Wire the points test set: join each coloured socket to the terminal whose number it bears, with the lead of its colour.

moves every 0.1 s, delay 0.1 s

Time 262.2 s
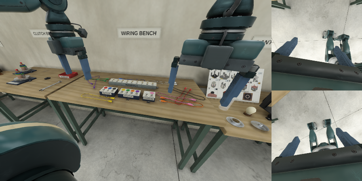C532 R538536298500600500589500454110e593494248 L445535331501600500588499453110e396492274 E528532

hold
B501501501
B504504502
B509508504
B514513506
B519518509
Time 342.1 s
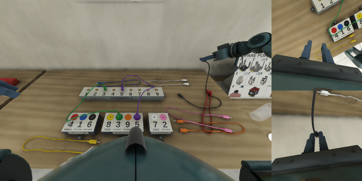C546 R603569382463566566412500452014e625533271 L396558302523594526575500434029e365545227 E500546

hold
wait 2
R499500499
hold
hold
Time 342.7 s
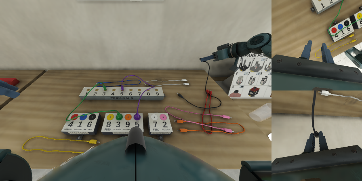C546 R603569382463566566413500452014e625533270 L396558303523594526575500434029e365545227 E500546

hold
R513495507500507500500
R526491514500514500500
R532488517501517500500
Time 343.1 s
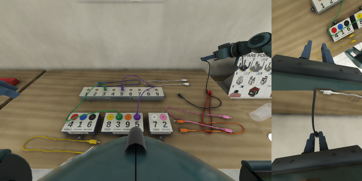C546 R608568385470566569408500460014e625532271 L396558303523594526575500434029e365545227 E500546

R532488517501517500500
R532488517500517500500
R532488517500517500500
R532488517500517500500
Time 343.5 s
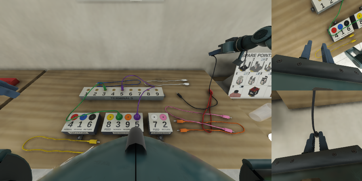C546 R621563392488565575401500484014e622530276 L396558303523594526575500434029e365545227 E500546

R530486516501516500500
R518476513505511500500e492488507
R505465510511504500500e499487498
R499458507514501500500e503486493
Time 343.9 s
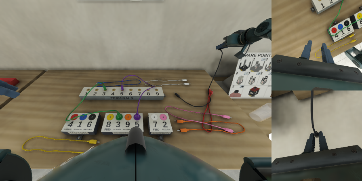C546 R629552398500559580400500499014e619525279 L396558302523594526575500434029e365545227 E500546

R498461506513500500500e503489494
R498476505508500500500e500491497
R499491502e500498499
hold
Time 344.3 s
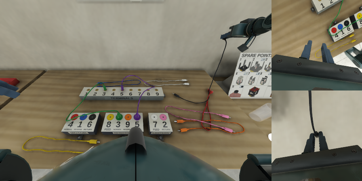C546 R629542400500549587400500500014e619522278 L396558303523594526575500434029e365545227 E500546

R500501500
hold
hold
hold
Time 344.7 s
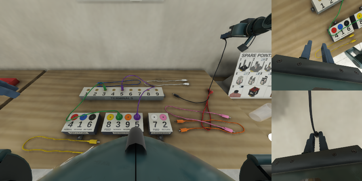C546 R629542400500549587400500499014e619522278 L396558303523594526575500434029e365545227 E500546

hold
hold
hold
hold
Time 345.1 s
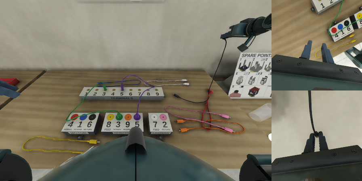C546 R629542400500549587400500499014e619522278 L396558303523594526575500434029e365545227 E500546

hold
hold
hold
hold
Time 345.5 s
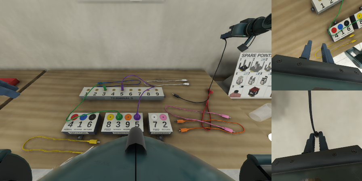C546 R629542400500549587400500499014e619522278 L396558303523594526575500434029e365545227 E500546

hold
hold
hold
hold
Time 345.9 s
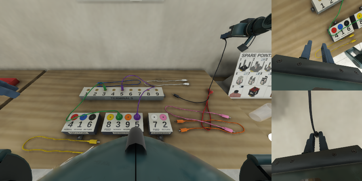C546 R629542400500549587400500499014e619522278 L396558303523594526575500434029e365545227 E500546

hold
hold
hold
hold
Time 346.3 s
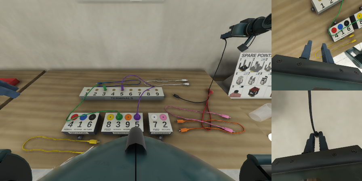C546 R629542400500549587400500499014e619522278 L396558303523594526575500434029e365545227 E500546

hold
hold
hold
hold
